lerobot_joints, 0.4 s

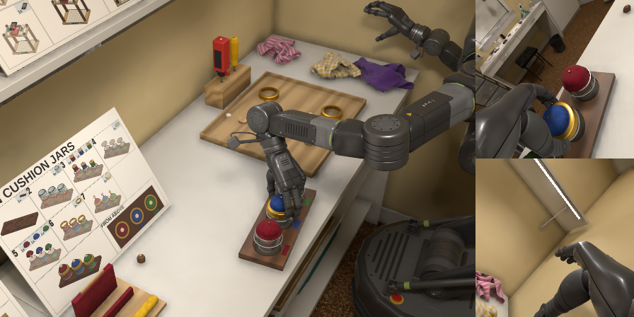R joints -19 10 16 142 3 -18 3, 411 -321 182, 89 -22 -41, 44 9 90, 96, tips 15 -12 123, 21 106 124, 4 106 125, -13 107 122, -28 104 102. L joints 87 67 -93 79 -105 115 -23, 392 545 73, 0 0 -100, 83 -55 0, 64, tips 15 -8 124, 23 -88 125, 6 -87 125, -10 -40 64, -22 -40 57. Torso joints 261. Base. Camera 43 1491 1025, 34 -70 -63, -90 -44 0
{"right_j1.pos": -19.3, "right_j2.pos": 9.9, "right_j3.pos": 16.4, "right_j4.pos": 141.6, "right_j5.pos": 3.0, "right_j6.pos": -18.4, "right_j7.pos": 2.5, "right_grip.pos": 100, "right_thumb_x.pos": 14.9, "right_thumb_y.pos": -12.1, "right_thumb_z.pos": 123.0, "right_index_x.pos": 21.1, "right_index_y.pos": 105.7, "right_index_z.pos": 124.2, "right_middle_x.pos": 4.0, "right_middle_y.pos": 106.4, "right_middle_z.pos": 125.3, "right_ring_x.pos": -12.5, "right_ring_y.pos": 106.7, "right_ring_z.pos": 121.6, "right_little_x.pos": -28.2, "right_little_y.pos": 104.4, "right_little_z.pos": 102.2, "left_j1.pos": 86.7, "left_j2.pos": 66.8, "left_j3.pos": -92.8, "left_j4.pos": 79.0, "left_j5.pos": -105.1, "left_j6.pos": 114.8, "left_j7.pos": -23.2, "left_grip.pos": 67, "left_thumb_x.pos": 14.9, "left_thumb_y.pos": -8.0, "left_thumb_z.pos": 124.3, "left_index_x.pos": 23.5, "left_index_y.pos": -87.7, "left_index_z.pos": 125.5, "left_middle_x.pos": 6.2, "left_middle_y.pos": -87.1, "left_middle_z.pos": 125.2, "left_ring_x.pos": -9.5, "left_ring_y.pos": -40.0, "left_ring_z.pos": 63.7, "left_little_x.pos": -21.6, "left_little_y.pos": -39.6, "left_little_z.pos": 57.2, "t1.pos": 261.1, "forward.pos": 0.0, "left.pos": 0.0, "turn_left.pos": 0.0}

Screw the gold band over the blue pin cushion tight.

{"right_j1.pos": -19.2, "right_j2.pos": 9.8, "right_j3.pos": 16.2, "right_j4.pos": 141.6, "right_j5.pos": 2.9, "right_j6.pos": -18.5, "right_j7.pos": 2.5, "right_grip.pos": 100, "right_thumb_x.pos": 14.9, "right_thumb_y.pos": -12.0, "right_thumb_z.pos": 123.1, "right_index_x.pos": 21.1, "right_index_y.pos": 105.6, "right_index_z.pos": 124.3, "right_middle_x.pos": 3.9, "right_middle_y.pos": 106.3, "right_middle_z.pos": 125.3, "right_ring_x.pos": -12.6, "right_ring_y.pos": 106.7, "right_ring_z.pos": 121.6, "right_little_x.pos": -28.2, "right_little_y.pos": 104.3, "right_little_z.pos": 102.2, "left_j1.pos": 86.8, "left_j2.pos": 72.6, "left_j3.pos": -95.2, "left_j4.pos": 92.5, "left_j5.pos": -116.8, "left_j6.pos": 106.6, "left_j7.pos": -41.3, "left_grip.pos": 50, "left_thumb_x.pos": 18.0, "left_thumb_y.pos": -49.7, "left_thumb_z.pos": 114.5, "left_index_x.pos": 21.9, "left_index_y.pos": -65.5, "left_index_z.pos": 123.5, "left_middle_x.pos": 6.1, "left_middle_y.pos": -65.0, "left_middle_z.pos": 120.2, "left_ring_x.pos": -9.5, "left_ring_y.pos": -39.9, "left_ring_z.pos": 59.2, "left_little_x.pos": -20.6, "left_little_y.pos": -40.0, "left_little_z.pos": 54.5, "t1.pos": 261.0, "forward.pos": 0.0, "left.pos": 0.0, "turn_left.pos": 0.0}
